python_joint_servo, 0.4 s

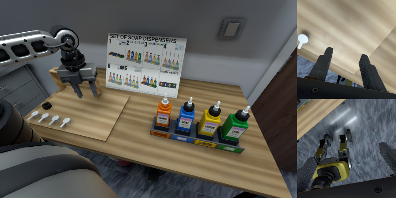R joints 149 47 -102 101 136 -113 59, 310 -211 444, 0 0 -100, 0 -100 0, 110. L joints 87 106 -86 116 -88 91 -126, 275 478 140, 0 -1 -100, 68 -73 0, 47. Torso joints 479. Base. Head 37 42. Camera 107 50 468, 59 45 -67, 60 -80 0
right.servo_j([2.598, 0.823, -1.773, 1.756, 2.382, -1.976, 1.035])
right.gripper.move(0.110)
left.servo_j([1.523, 1.844, -1.509, 2.032, -1.544, 1.580, -2.204])
left.gripper.move(0.047)
torso.move(0.479)
base.move(0.000, 0.000, 0.000)
head.move(0.645, 0.735)

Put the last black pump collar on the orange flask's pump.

right.servo_j([2.594, 0.830, -1.775, 1.770, 2.378, -1.967, 1.038])
left.servo_j([1.552, 1.972, -1.643, 1.838, -1.588, 1.483, -2.334])
torso.move(0.482)
head.move(0.643, 0.733)
